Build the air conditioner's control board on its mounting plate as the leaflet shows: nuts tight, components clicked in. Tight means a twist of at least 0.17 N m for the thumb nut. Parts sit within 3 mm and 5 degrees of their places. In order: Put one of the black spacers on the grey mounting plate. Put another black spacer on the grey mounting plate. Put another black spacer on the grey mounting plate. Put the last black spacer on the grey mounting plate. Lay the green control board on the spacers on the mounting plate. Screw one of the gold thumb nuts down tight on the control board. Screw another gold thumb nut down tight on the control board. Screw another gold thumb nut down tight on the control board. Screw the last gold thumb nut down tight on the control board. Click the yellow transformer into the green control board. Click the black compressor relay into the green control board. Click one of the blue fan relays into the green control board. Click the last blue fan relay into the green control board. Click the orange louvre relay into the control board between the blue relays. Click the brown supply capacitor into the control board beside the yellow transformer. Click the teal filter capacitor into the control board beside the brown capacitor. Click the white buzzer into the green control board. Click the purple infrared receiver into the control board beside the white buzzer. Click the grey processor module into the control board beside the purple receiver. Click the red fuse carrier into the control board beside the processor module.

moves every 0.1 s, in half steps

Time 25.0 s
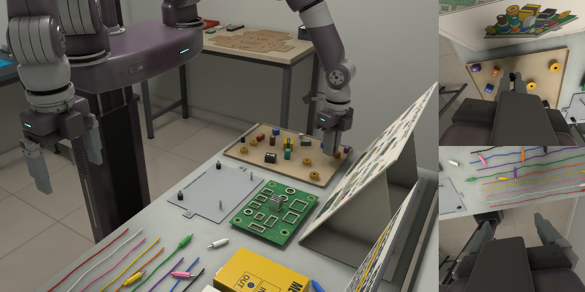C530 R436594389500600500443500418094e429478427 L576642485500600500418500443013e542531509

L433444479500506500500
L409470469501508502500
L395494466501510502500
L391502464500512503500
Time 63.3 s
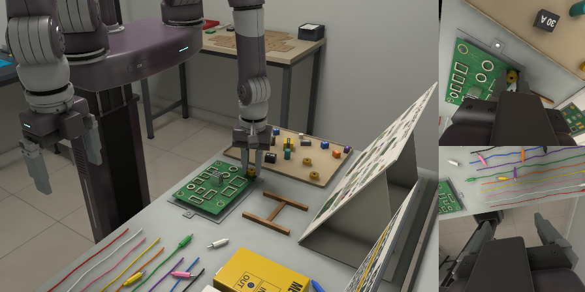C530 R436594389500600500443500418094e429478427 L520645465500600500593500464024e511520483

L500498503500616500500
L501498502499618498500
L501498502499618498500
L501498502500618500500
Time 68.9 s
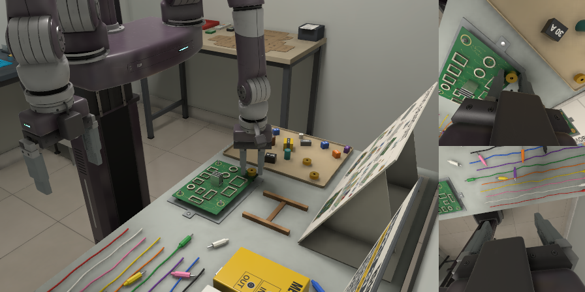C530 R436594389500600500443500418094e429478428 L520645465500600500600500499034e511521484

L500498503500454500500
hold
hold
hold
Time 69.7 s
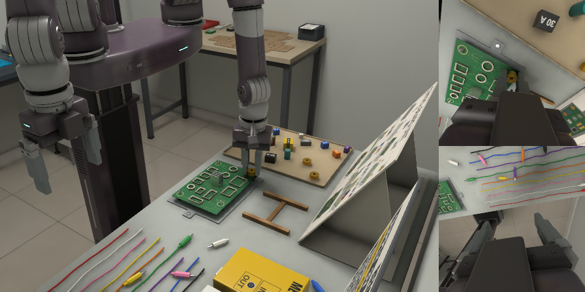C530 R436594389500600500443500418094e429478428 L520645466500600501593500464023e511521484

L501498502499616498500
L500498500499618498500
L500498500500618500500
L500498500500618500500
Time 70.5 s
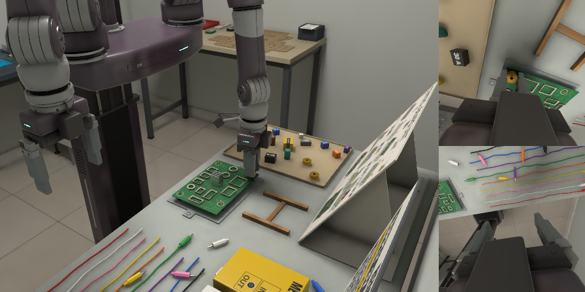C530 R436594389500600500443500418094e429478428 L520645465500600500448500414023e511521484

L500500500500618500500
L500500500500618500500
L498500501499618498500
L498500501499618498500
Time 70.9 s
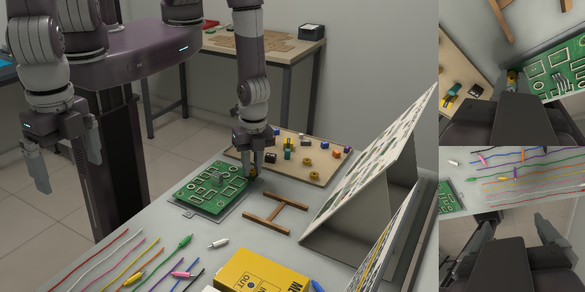C530 R436594389500600500443500418094e429478428 L520645465500600500404500474023e511521484

L498500501500618500500
L498500501500616500500
L498500501500618500500
L498500501500618500500
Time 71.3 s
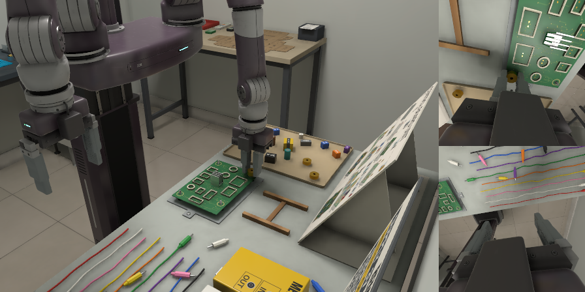C530 R436594389500600500443500418094e429478427 L520645465500600500424500565023e511521484

L498500501500618500500
L498500501500616500500
L498500501500618500500
L500500503500618500500
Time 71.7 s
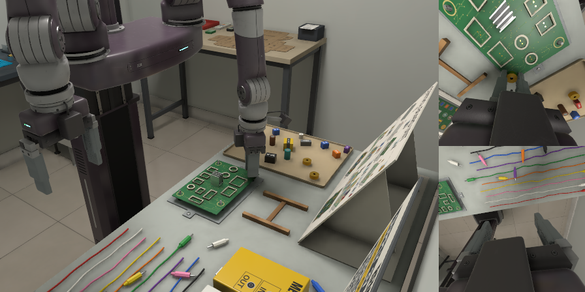C530 R436594389500600500443500418094e429478427 L520645465500600500501500600023e511521484

L500500503500618500500
L500500503500614500500
L500500503500598500500
L500500503500576500500
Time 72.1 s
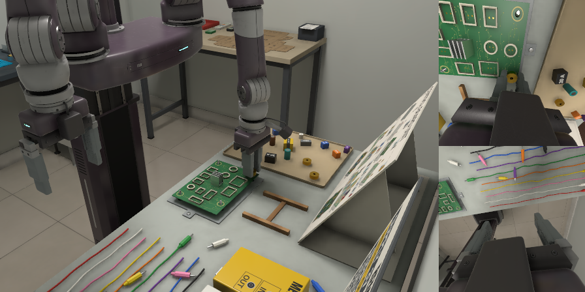C530 R436594389500600500443500418094e429478428 L520645466500600500570500571023e511521484

L500500503500544500500
hold
hold
hold
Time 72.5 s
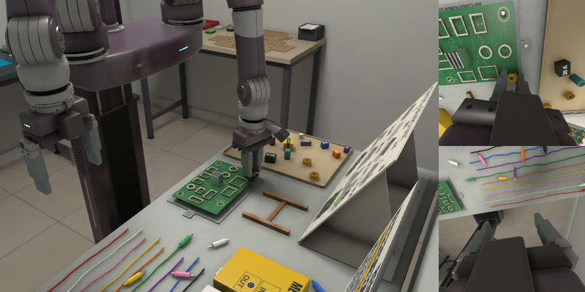C530 R436594389500600500443500418094e429478428 L520645466500600500579500562023e511521484

L500500503500480500510
L500500503500456500500
L498498501500428500500
L498498501500404500500
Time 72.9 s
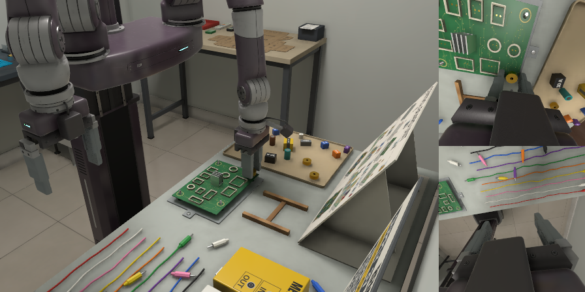C530 R436594389500600500443500418094e429478428 L520645465500600501549500587033e511521484

L500498503500388500500
L500498503500382500500
L501498502499380498500
L500498500499380498500
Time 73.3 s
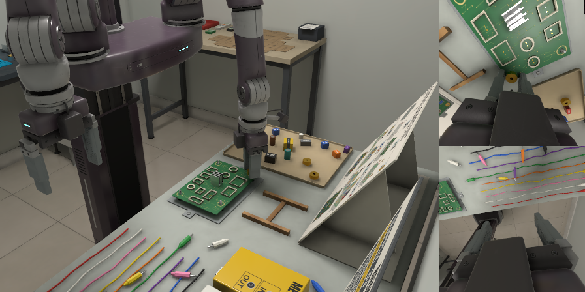C530 R436594389500600500443500418094e429478428 L520645466500600500465500594033e511521484

L500498500498380501500
L500498503498378501500
L500498503500380500500
L500498503500380500500
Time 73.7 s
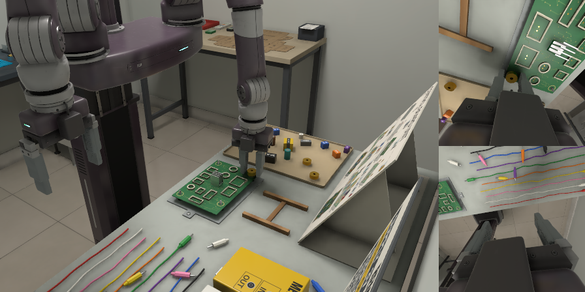C530 R436594389500600500443500418094e429478428 L520645465500600500405500531033e511521485

L500498503500380500500
L500498503498380501500
L500498503498380501500
L501498502500378500500
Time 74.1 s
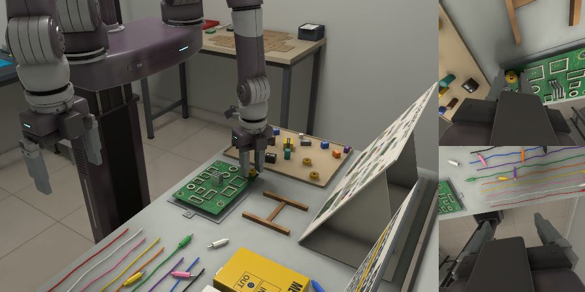C530 R436594389500600500443500418094e429478428 L520645465500600500416500446033e511521485

L501498502500378500500
L500498503498380501500
L500498503498380501500
L500498503500378500500
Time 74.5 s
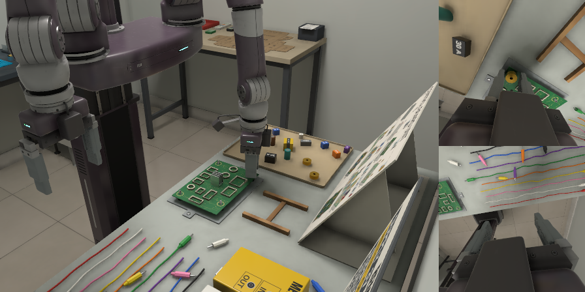C530 R436594389500600500443500418094e429478428 L521645465500600500478500402033e511521485

L500500503500378500500
L500500503498380501500
L500498503498380501500
L500496503500380500500
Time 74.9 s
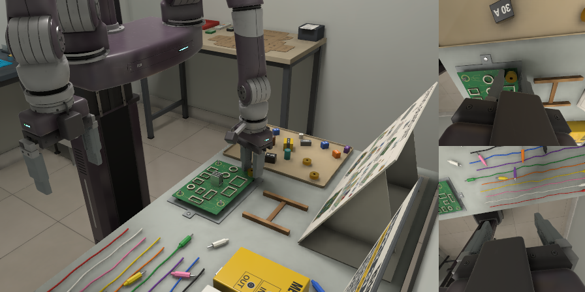C530 R436594389500600500443500418094e429478428 L521645465500600500571500429033e511521485

L500498503500380500500
L498498501500382500500
L498498501500398500500
L500498503500422500500
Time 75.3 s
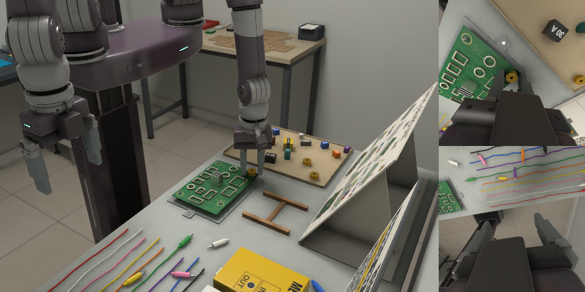C530 R436594389500600500443500418094e429478428 L520645465500600501600500501033e510521485

L500498503499456498500
hold
L500498503500498500500
hold
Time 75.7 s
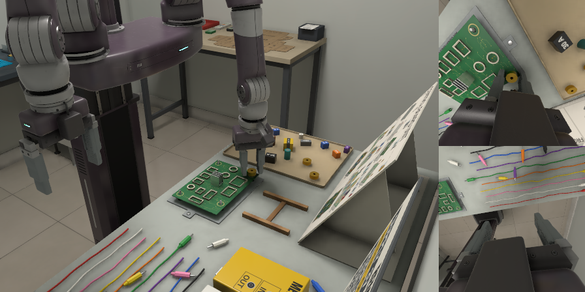C530 R436594389500600500443500418094e429478428 L520645466500600501599500514033e510521485

hold
L500500500498530501486
L500500500498562501500
Re500502500 L500498503499590498500e503498493
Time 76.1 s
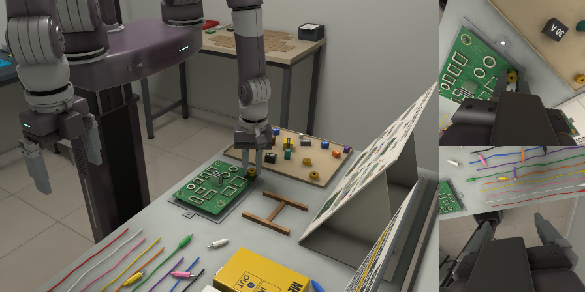C530 R436594389500600500443500418094e429478428 L520645465500600500599500484023e510521485

L500498503499608498500
L500498503500616500500
L501498502500618500500
L501498502500620500500
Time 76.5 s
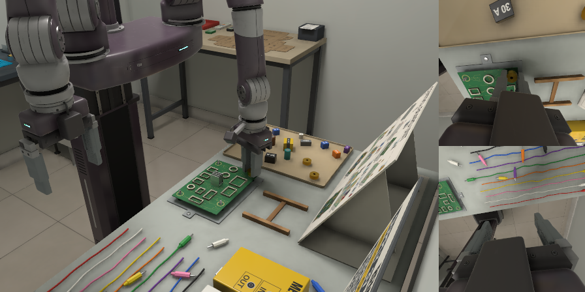C530 R436594389500600500443500418094e429479428 L520645465500600500553500415023e511521484

L501498502500620500500
L501498502500618500500
L501498502500618500500
L501498502499618498500
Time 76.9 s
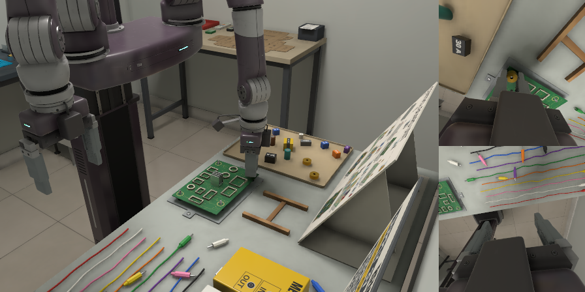C530 R436594389500600500443500418094e429479428 L520645466500600500468500405023e511521485

L501498502499618498500
L500498500499620498500
L500498500499618498500
L500498500499618498500
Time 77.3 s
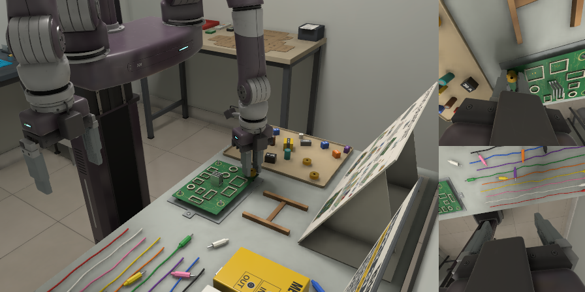C530 R436594389500600500443500418094e429479428 L520645466500600500407500463023e511521485

L500498500500618500500
L500498500500618500500
L500498500499618498500
L500498500499618498500
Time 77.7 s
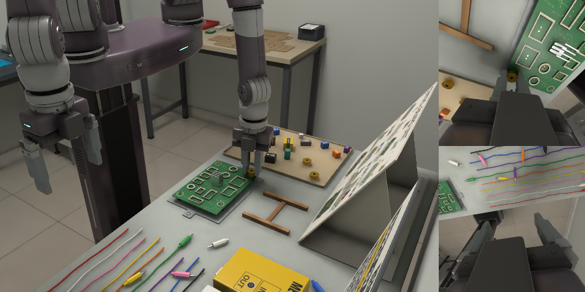C530 R436594389500600500443500418094e429479428 L520645466500600500412499548023e511521485

L498498501499620498500
L498498501499620498500
L498498501499618498500
L498498501500618500500
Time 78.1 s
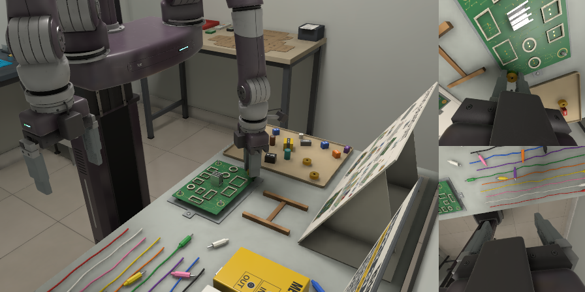C530 R436594389500600500443500418094e429479428 L521645466500600500480500598023e510521485

L498498501500620500500
L498498501500620500500
L498498501500614500500
L500498503500598500500
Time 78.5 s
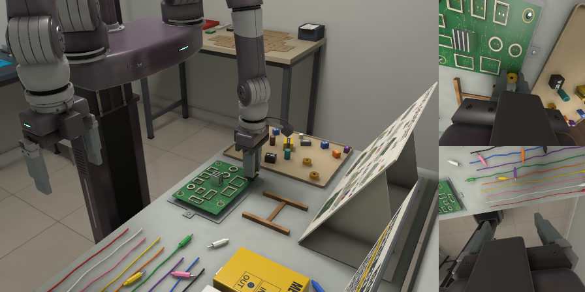C530 R436594389500600500443500418094e429479428 L521645465500600500561500579023e510521485

L500498503500578500500
L500498503500544500500
hold
L500498503500502500500
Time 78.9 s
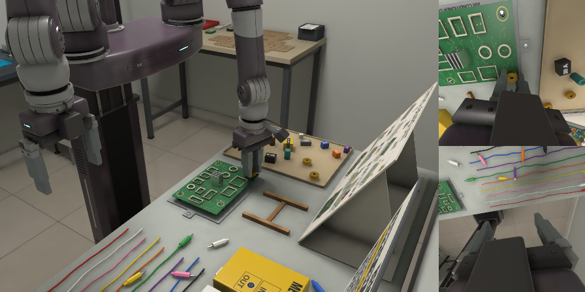C530 R436594389500600500443500418094e429479428 L520645465500600500580500560023e510521485

hold
L500498503500498500510
L500498503500482500500
L500498503500460500500
L500498503498432501500
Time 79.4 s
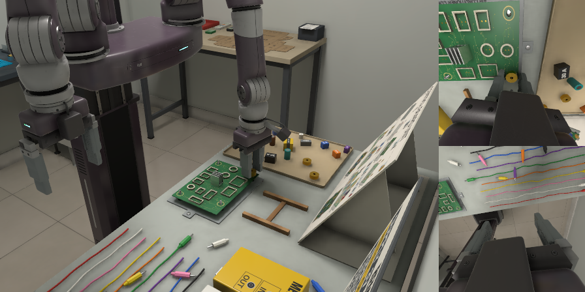C530 R436594389500600500443500418094e429479428 L520645465500600500574500567033e510521485

L500500503498408501500
L500500503500394500500
L498498501500388500500
Re500502500 L498498501500386500500e503498493
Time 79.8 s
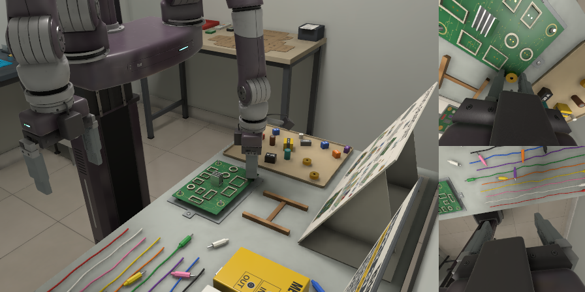C530 R436594389500600500443500418094e429479428 L520645465500600500504500600033e510522485

L500498503500386500500
L500498503500386500500
L500498503500386500500
L500498503500386500500
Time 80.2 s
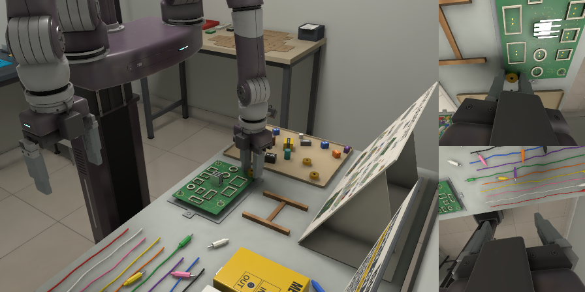C530 R436594389500600500443500418094e429479428 L520645465500600500436500576033e511521484

L498498501498386501500
L498498501498386501500
L501498502500386500500
L501498502500386500500
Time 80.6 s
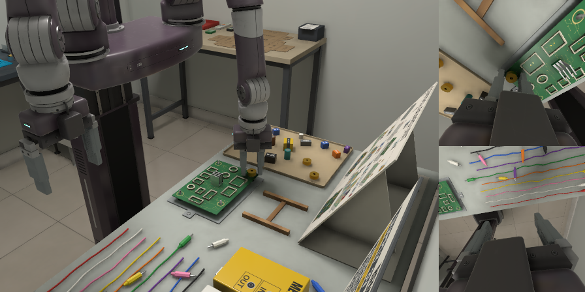C530 R436594389500600500443500418094e429479428 L520645465500600500400500503033e511521484

L500500503500386500500
L500500503498386501500
L500498503498386501500
L500498503500386500500
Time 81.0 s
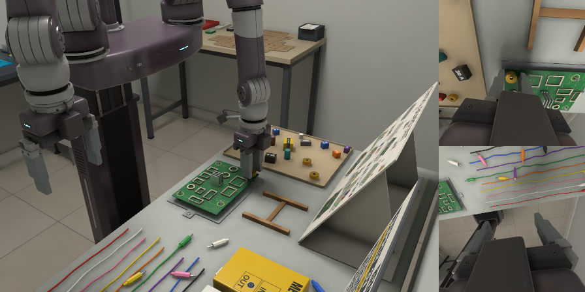C530 R436594389500600500443500418094e429479428 L521645465500600500440500420033e511521485

L500498503500390500500
L500498503500406500500
L500498503498426501500
L500500503498458501500
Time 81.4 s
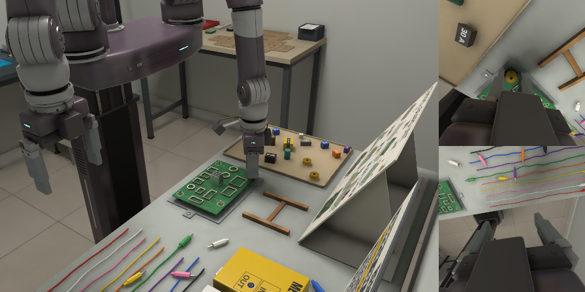C530 R436594389500600500443500418094e429479428 L520645465500600500500500400033e511521485

hold
L500498503500498500500
hold
hold
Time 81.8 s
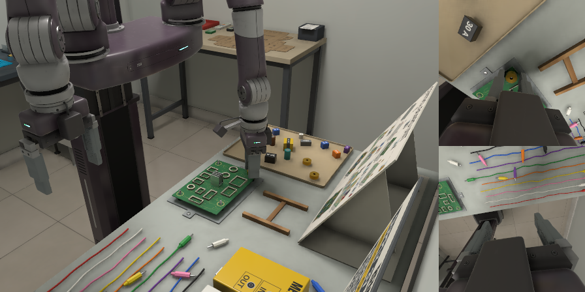C530 R436594389500600500443500418094e429479428 L521645465500600500512500401033e511521485

L498498501500528500482
L500498503500558500500
L500498500499586498500
L500498500499602498500
